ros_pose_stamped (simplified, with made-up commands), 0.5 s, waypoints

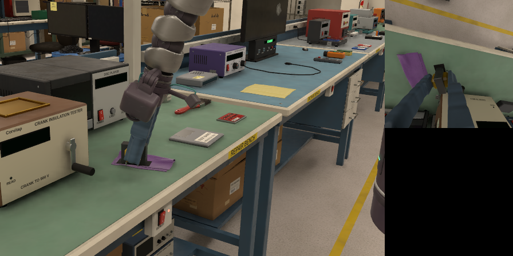R 639 241 65, 25 11 -96, -38 93 1, 45. Camera 59 1024 450, 46 -83 -31, -87 -49 4
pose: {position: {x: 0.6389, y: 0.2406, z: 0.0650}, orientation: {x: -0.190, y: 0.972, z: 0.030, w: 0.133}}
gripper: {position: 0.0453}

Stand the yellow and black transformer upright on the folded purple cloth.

pose: {position: {x: 0.6769, y: 0.1532, z: 0.0500}, orientation: {x: -0.140, y: 0.981, z: 0.018, w: 0.132}}
gripper: {position: 0.0356}
